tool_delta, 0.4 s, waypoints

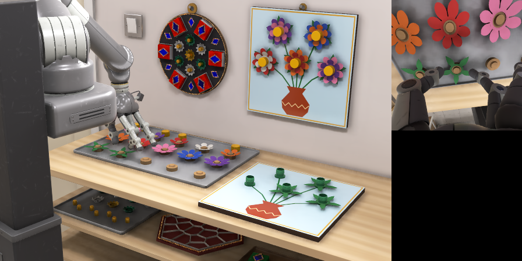R -245 670 1852, 2 100 -3, 72 -4 -69, 58, tips 0 -42 176, 30 124 157, 0 39 178, -30 124 157. Base. Camera 1527, 0 32 95, 100 -1 0

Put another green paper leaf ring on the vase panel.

R500500508500501501490t500505500i500500500m500495500r500500500 B500500501
